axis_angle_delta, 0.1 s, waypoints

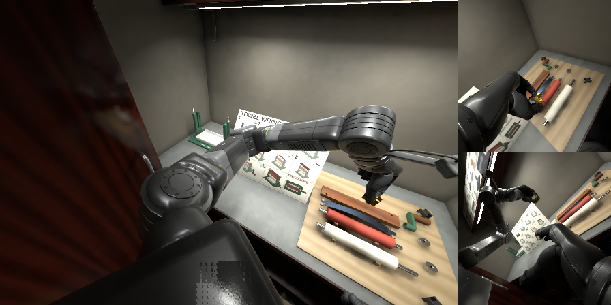R 197 -21 182, -28 96 6, 96 27 3, 96, tips 15 -12 123, 21 106 124, 4 106 125, -13 107 122, -28 104 102. L 448 103 253, 0 -26 -97, -100 0 0, 7, tips 16 -31 124, 16 -62 125, 7 -45 63, -10 -43 56, -22 -42 51. Base. Head 63 41. Camera 28 76 589, 34 67 -66, 89 -45 0

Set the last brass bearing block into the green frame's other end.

right position: 0.0 0.0 0.0; rotation: 0.97 0.26 0.02 0.1
left position: 4.3 5.3 1.2; rotation: -0.23 -0.16 0.96 11.0; gripper: 0.0; thumb: 0.2 -2.0 -0.7; index: 0.3 1.9 -0.7; middle: 0.0 0.0 0.0; ring: 0.0 0.0 0.0; little: 0.0 0.0 0.0
base: 0.0 0.0 0.0
head: -0.6 0.0
